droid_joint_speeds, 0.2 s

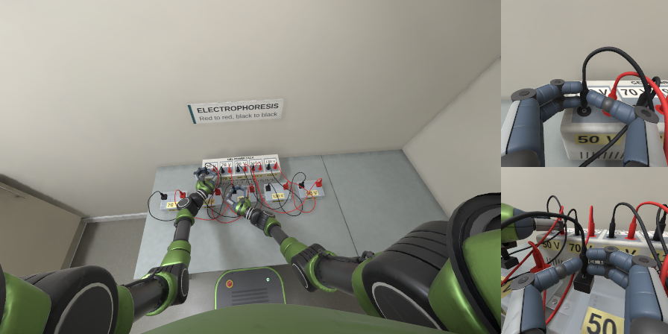R joints -23 4 47 129 -51 -57, 551 39 917, 94 34 3, 34 -94 6, 5, tips 0 -11 128, 12 11 131, -12 10 130. L joints 4 3 63 104 -45 -27, 653 173 955, 100 0 -10, -1 -99 -10, 5, tips 0 11 128, 12 -11 130, -12 -11 130. Torso joints 789. Base. Camera 102 -6 1782, 55 -5 -84, -9 -100 0

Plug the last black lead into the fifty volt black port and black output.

[0.01, 0.09, -0.21, 0.06, -0.08, -0.11, 1.00, 0.000, 0.042, -0.031, 0.000, -0.031, -0.020, 0.000, -0.031, -0.020, -0.01, 0.03, -0.09, 0.07, 0.00, -0.09, 1.00, 0.000, -0.036, -0.035, 0.000, 0.030, -0.025, 0.000, 0.031, -0.025, 0.000, 0.000, 0.000, 0.00]
